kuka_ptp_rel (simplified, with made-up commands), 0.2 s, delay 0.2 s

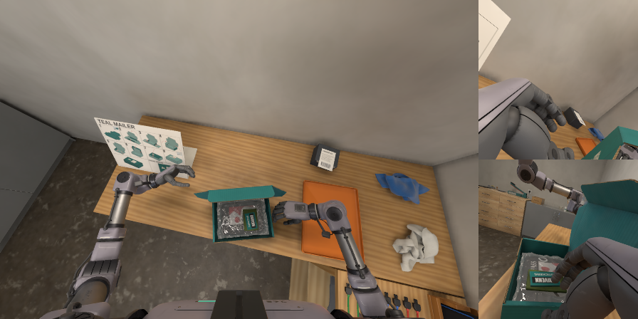R joints -25 27 121 81 -82 -55, 218 -183 931, -29 37 -88, 32 91 28, 36, tips 15 22 124, 23 73 125, 5 73 125, -13 72 121, -34 73 109. L joints -2 32 87 119 -76 -9, 385 216 1011, -37 -92 -11, -93 38 -2, 30, tips 15 -24 124, 22 -69 125, 5 -69 125, -13 -69 122, -33 -70 109. Torso joints 598. Base. Head 0 69. Camera 216 0 1685, 36 0 -93, 0 -100 0

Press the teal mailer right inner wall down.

R: PTP_REL {A1 -0.29, A2 -7.53, A3 1.72, A4 -10.51, A5 -6.01, A6 -7.74}
R: GRIP(35.8)
L: PTP_REL {A1 0.09, A2 -0.10, A3 -0.03, A4 -0.10, A5 -0.01, A6 0.04}
L: GRIP(30.3)
